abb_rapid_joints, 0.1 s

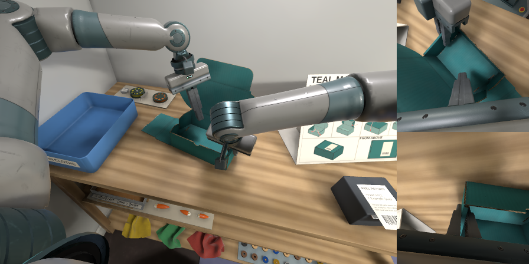R joints 100 2 -106 113 68 -85 120, 545 91 42, 47 -5 -88, 10 99 -1, 9. L joints 112 50 -111 106 113 -70 99, 581 236 122, -1 -29 -96, -74 64 -19, 0. Torso joints 575. Base. Head 24 44. Camera 131 48 525, 65 28 -70, 40 -92 1
T_ROB_R: MoveAbsJ [99.7,1.7,-105.8,112.7,67.6,-85.1,120.2], vmax, fine, tool0;
T_ROB_R: g_MoveTo 8.8;
T_ROB_L: MoveAbsJ [112.0,49.8,-111.2,106.5,112.8,-69.6,98.6], vmax, fine, tool0;
T_ROB_L: g_MoveTo 0.0;
Set_torso [575.2];
Set_base [0.0,0.0,0.0];
Set_head [23.6,44.2];

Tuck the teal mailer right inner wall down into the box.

T_ROB_R: MoveAbsJ [99.6,1.8,-105.8,112.9,67.4,-85.0,120.4], vmax, fine, tool0;
T_ROB_R: g_MoveTo 6.2;
T_ROB_L: MoveAbsJ [106.7,48.6,-105.2,106.2,115.8,-65.5,77.5], vmax, fine, tool0;
T_ROB_L: g_MoveTo 0.1;
Set_head [23.7,44.1];
